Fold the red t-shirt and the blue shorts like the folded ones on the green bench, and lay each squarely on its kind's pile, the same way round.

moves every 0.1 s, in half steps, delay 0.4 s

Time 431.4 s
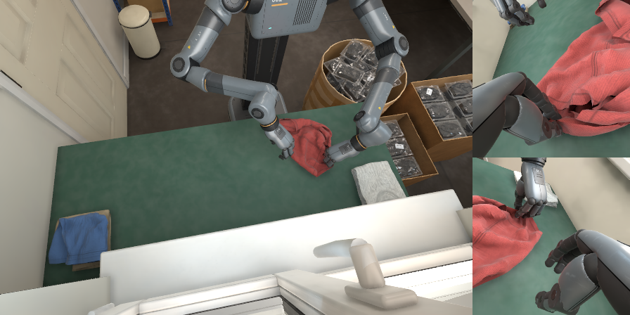C568 R546713350501600501577500436040t517518624i526575625m506575624r485575621e454681416 L601737348500600500594500534000t516464625i524449625m506451625r487450621e652675436

hold
Lt507460479i498524488
hold
hold
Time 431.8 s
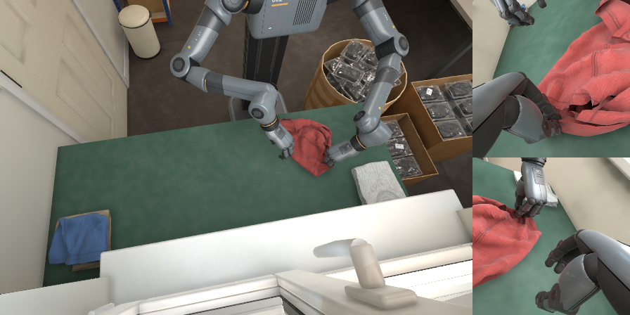C568 R546713350501600501577500436040t517518624i526575625m506575624r485575621e454681416 L601737348500600500594500534000t516463625i524450625m506452625r487452621e652675436

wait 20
L502492496500498500500
L505484492500494500500
L507478487500490498500
L510476481500488498500
L512478477500482500500
L515482475500476500500
L515484473500474500500
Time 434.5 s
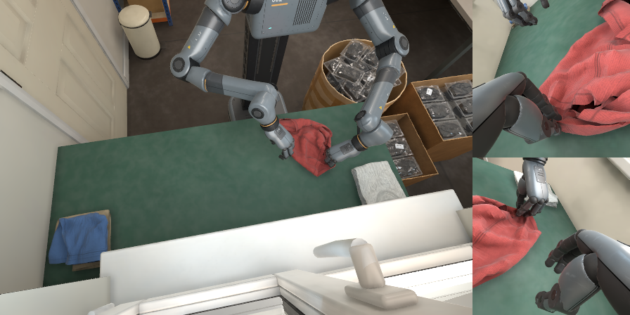C568 R546713350501600501577500436040t517518624i526575625m506575624r485575621e454681416 L602735346500600500593500537000t516463624i524449625m506452625r487452621e653674436

L515484471498476500500
L515488469498476500500
L515490467500474500500
L513492469500474500500
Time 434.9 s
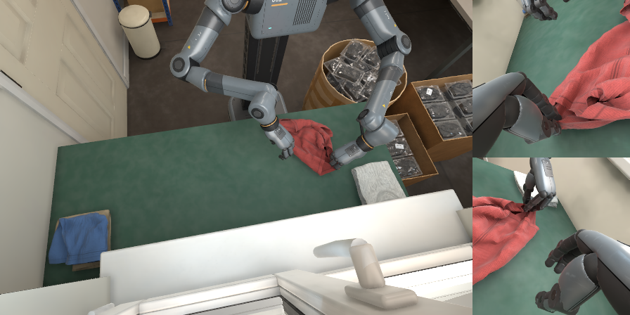C568 R546713350501600501577500436040t517518624i526575625m506575624r485575621e454681416 L604730341500600500586500551000t515463624i524449625m506452625r487452621e653672435

L511492469498474500500t507460479
L511496469496472502500
L509496467496472502500
L507496467498472502500
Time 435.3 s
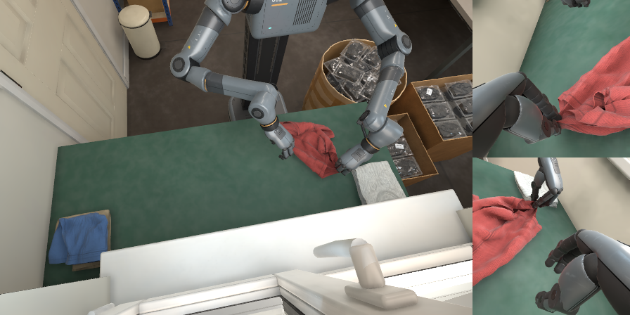C568 R546713350501600501577500436040t517518624i526575625m506575624r485575621e454681416 L608728334500600500575500566000t515463624i524449625m506452625r487452621e652672433

L507496469498474502500
L507498475498480502500
L504498482498486500500e495496493
L501498490498492500500
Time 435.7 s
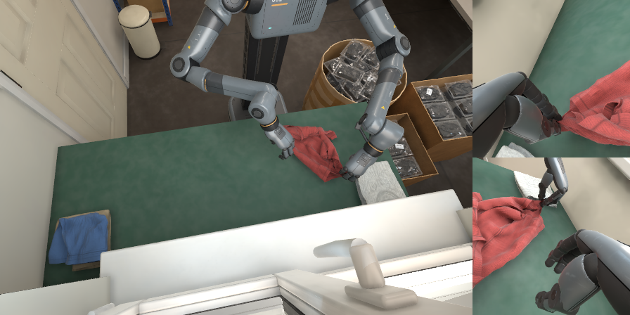C568 R546713350501600501577500436040t517518624i526575625m506575624r485575621e454681416 L610727327499600499559502580000t515463624i524449625m506453625r487452621e650672431

hold
hold
hold
hold
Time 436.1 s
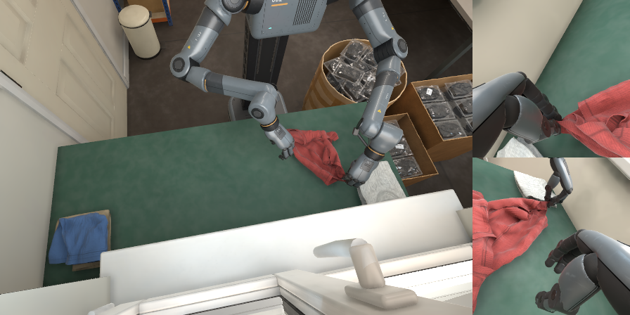C568 R546713350501600501577500436040t517518624i526575625m506575624r485575621e454681416 L611726322498600497548503588000t515463624i524449625m506453625r487452621e648672430

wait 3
R514500499498496500500t500501500i500499500m500499500r500496500 L502500500500502500500
R530500497498490498500t500510498i500495499m500498499 L502500500500504500500
R543500496500486498500t500502500i500498500m500498500r500498500 L500500498500508500500
R551500497500484496500t500506499i500497499r500499500 L500500496500510498500
R555502497500484496500t501516496i499490498m500495499 L500500498500510498500
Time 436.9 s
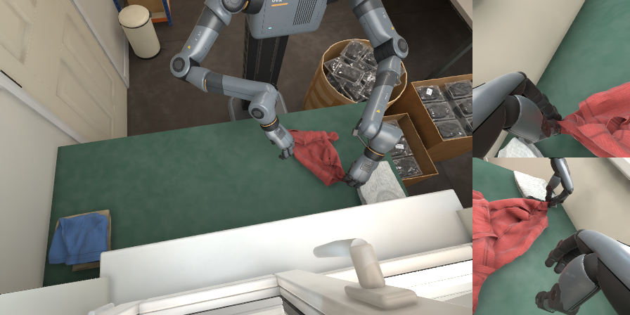C568 R546713350501600500577500436040t517518624i526575625m506575624r485575621e455681416 L611726322498600497547503588000t515463624i524449625m506453625r487452621e648672430

R553502495498484496500t500499500i500501500m500501500 L500500498502510500500
R553502495499482494500t501507499i500496500m500497500 L500498498502512500500
R555504495501482494500t499490502i500504501m500500501 L498498498500512500500
R553504495500482496500i500502501 L500500498500510500500
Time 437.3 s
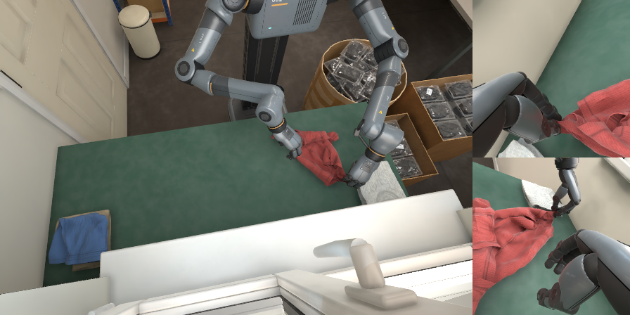C568 R556713349503600500583498445031t517524623i526571624m506573624r485572621e462682411 L611726321499600497553503585000t515463624i524449625m506453625r487452621e647671428

R553504495498482496500 L500500498500510500500
R553506495499482494500t500497501 L500498498500512498500
R553508495499484494500 L500498498502512498500
R555510495498484496500 L500500498502512500500
